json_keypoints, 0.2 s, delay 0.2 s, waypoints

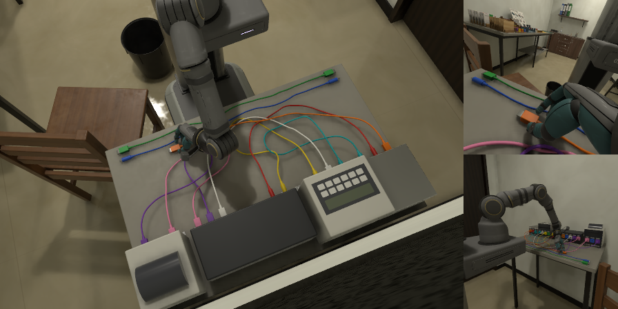R 411 -204 19, 0 -53 -85, -100 0 0, 10, tips 12 23 104, 13 55 105, 5 36 62. Base. Camera 845 -157 974, -34 9 -94, 37 93 -5
{"arm": {"points": [411.6, -141.0, 120.7, 426.1, -204.5, 18.8, 396.0, -204.4, 19.0], "thumb": [12.4, 23.2, 104.0], "index": [12.6, 55.4, 105.1], "middle": [5.3, 36.4, 62.4]}, "base": [0.0, 0.0, 0.000]}

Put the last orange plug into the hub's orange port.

{"arm": {"points": [411.3, -141.1, 113.2, 425.9, -204.6, 11.3, 396.1, -204.6, 11.4], "thumb": [12.5, 24.2, 104.0], "index": [12.5, 54.0, 105.1], "middle": [5.2, 36.6, 61.8]}, "base": [0.1, 0.0, 0.000]}
